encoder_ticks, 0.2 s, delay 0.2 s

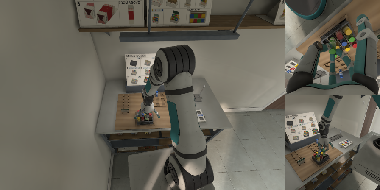R joints -7 36 120 0 24 14, 496 54 143, 0 0 -100, 99 -12 0, 17, tips 0 -15 147, 91 -29 145, 10 13 147, -10 15 146, -91 -29 145. Torso joints 869. Base. Camera 19 174 961, 63 -11 -76, -17 -99 0
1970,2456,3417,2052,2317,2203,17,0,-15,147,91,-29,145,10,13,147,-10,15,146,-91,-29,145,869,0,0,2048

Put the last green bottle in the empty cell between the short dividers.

1964,2507,3404,2030,2277,2229,1,0,-9,143,90,-29,145,6,8,144,-7,11,144,-91,-29,145,869,0,0,2048
